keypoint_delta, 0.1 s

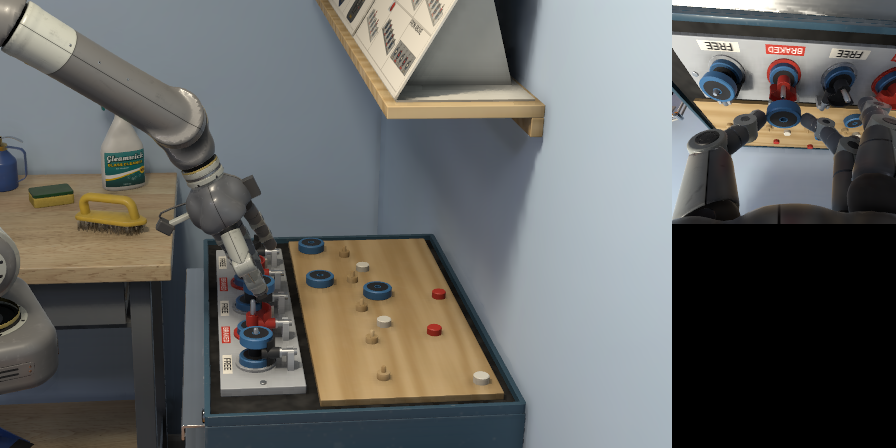R -112 683 1583, 41 91 5, -12 0 99, 46, tips 0 -36 176, 30 103 172, 0 33 178, -30 106 171. Base. Camera 799, 1 35 94, 100 -2 0

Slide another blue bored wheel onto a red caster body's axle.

R493504499497500514501500483t500504499i500502498m500494499r500499500 B500500500
